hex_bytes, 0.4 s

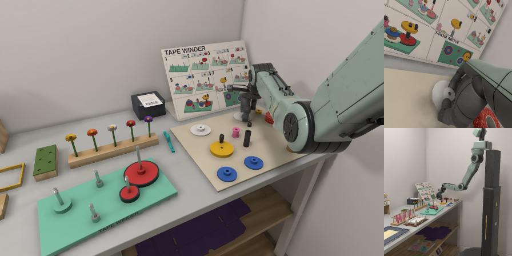R 223 473 825, 0 100 0, 11 0 99, 14, tips 22 33 128, 23 78 129, 8 53 82, -13 49 72. Base. Camera 483, 0 54 84, 100 0 0

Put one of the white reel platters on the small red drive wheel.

8008017EC800800800FFF80D83180580B7DB7FD7FF80D7D180080B7DA800800800
